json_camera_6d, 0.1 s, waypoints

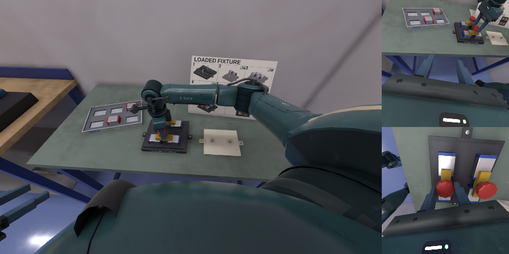R -123 23 603, 0 65 76, -22 -75 63, 42. L -395 166 344, 23 -25 94, 96 21 -18, 54. Base. Head -26 50. Camera 571, 0 -65 -76
{"right": {"position": [-0.123, 0.023, 0.603], "rotation": [-0.976, 0.162, -0.142, -0.216, -0.746, 0.630], "gripper": 0.042}, "left": {"position": [-0.395, 0.166, 0.344], "rotation": [0.153, -0.945, -0.289, 0.960, 0.211, -0.182], "gripper": 0.054}, "base": [0.000, 0.000, 0.000], "head": [-0.457, 0.869]}

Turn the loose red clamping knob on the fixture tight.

{"right": {"position": [-0.122, 0.022, 0.604], "rotation": [-0.855, -0.398, 0.333, 0.519, -0.650, 0.555], "gripper": 0.031}, "left": {"position": [-0.394, 0.166, 0.345], "rotation": [0.153, -0.945, -0.289, 0.960, 0.211, -0.182], "gripper": 0.054}, "base": [0.000, 0.000, 0.001], "head": [-0.445, 0.866]}
